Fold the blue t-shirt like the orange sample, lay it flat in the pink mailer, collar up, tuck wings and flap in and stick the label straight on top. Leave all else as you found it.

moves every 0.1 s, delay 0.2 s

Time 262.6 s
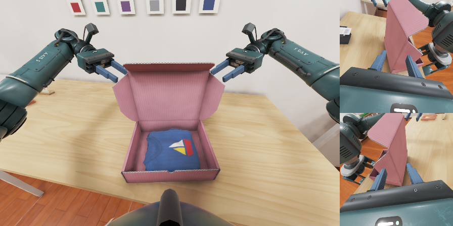C538 R543539353416546471467499594055e604534298 L460536351584546472467501405054e399542299 E500538

R510497494501517495500 L495496491501483505500
R509497491501518495500 L495497488501483505500
R507497487501518495500 L494497484502483504500e474495469
R505499483501517495497e522496466 L494498480502483504500
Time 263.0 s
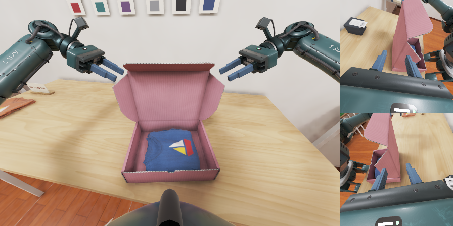C538 R548537351415552494492498600052e616533286 L458534348585552495494502400051e387542289 E500538

R504499478501517496500e521497464 L493498477501483505500
R502500473501517496500e519499463 L493498473501483505497
R500500469501516496500 L493498470501483504500
R499500467501515496500 L493499469501485504500
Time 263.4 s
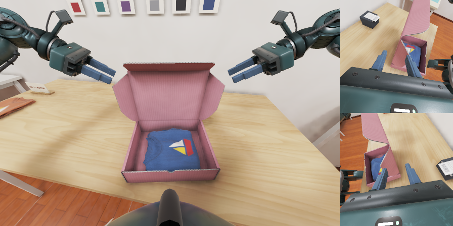C538 R551536344420558518519496598049e626532271 L455534340579558519520504402051e376540274 E500538

R498501468501513496500 L493499471501488504500
R498501473500510497500 L495500477500491503500
R498501480500507498500 L496500484500493502500
R499501490 L498500492
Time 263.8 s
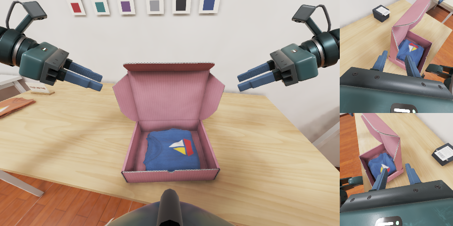C538 R551536330430562537541492591049e632533256 L452533327569562537542508409048e369538259 E500538

R499500497 L500500497
hold
R500500500
L499500501
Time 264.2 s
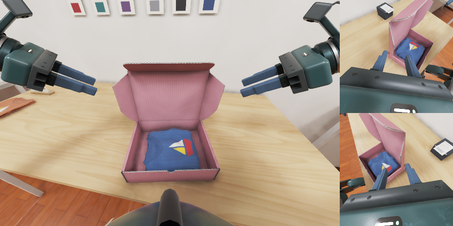C538 R550536325434563542547491588049e633534252 L451533322565563542547509412048e368538255 E500538

R501501504499503500500 L498501504499497500500
R502502508498506499500 L498502506499494500500
R503503512497510499500 L497503510498491500500
R503504515496513500500 L495504513496487501500
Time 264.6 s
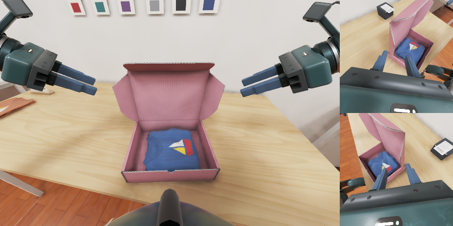C538 R550536325435563542548491587049e633534253 L451534323565563543549509413048e368538255 E500538

R504505517496515500500 L495505514495485501500
R505506518496516499500 L495506514495483501500
R504506515495517499500 L496506513496483501500
R504505512495518499500 L496505511496483501500
